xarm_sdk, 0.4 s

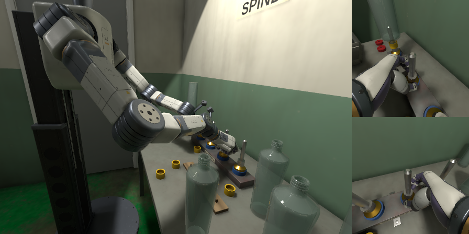R 650 -112 803, 25 51 -83, 90 -44 0, 40, tips 15 19 124, 24 74 125, 6 74 126, -10 40 66, -21 39 60. L 605 118 806, 57 -2 -82, -3 -100 0, 41, tips 15 -19 124, 24 -75 126, 6 -75 125, -10 -41 66, -21 -39 59. Base. Camera 304 -748 1166, 15 94 -30, 99 -15 4
right.set_servo_cartesian([650.0, -111.9, 803.4, -179.9, -34.4, 63.8])
right.set_gripper_position(351)
right.move_thumb(15.1, 19.2, 124.1)
right.move_index(24.2, 73.8, 125.5)
right.move_middle(5.8, 74.0, 125.6)
right.move_ring(-9.7, 40.1, 66.1)
right.move_little(-21.4, 39.2, 59.6)
left.set_servo_cartesian([604.9, 118.4, 805.7, -179.9, -34.6, -1.8])
left.set_gripper_position(360)
left.move_thumb(14.5, -19.0, 124.5)
left.move_index(23.7, -74.6, 125.8)
left.move_middle(5.9, -74.5, 125.2)
left.move_ring(-10.0, -40.5, 65.8)
left.move_little(-21.0, -38.6, 59.0)
base.move(0.0, 0.0, 0.0)

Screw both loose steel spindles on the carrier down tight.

right.set_servo_cartesian([650.0, -111.6, 804.2, -179.9, -34.3, 63.7])
right.set_gripper_position(219)
right.move_thumb(15.2, 25.6, 124.1)
right.move_index(23.5, 64.8, 125.5)
right.move_middle(6.5, 63.9, 125.6)
right.move_ring(-9.8, 40.2, 65.7)
right.move_little(-20.9, 39.2, 58.9)
left.set_servo_cartesian([605.0, 118.2, 805.9, -179.9, -34.5, -1.9])
left.set_gripper_position(205)
left.move_thumb(15.1, -27.2, 124.5)
left.move_index(23.7, -62.7, 125.8)
left.move_middle(5.9, -65.5, 125.2)
left.move_ring(-10.1, -40.4, 65.0)
left.move_little(-21.5, -39.0, 58.3)
base.move(0.0, 0.1, 0.0)
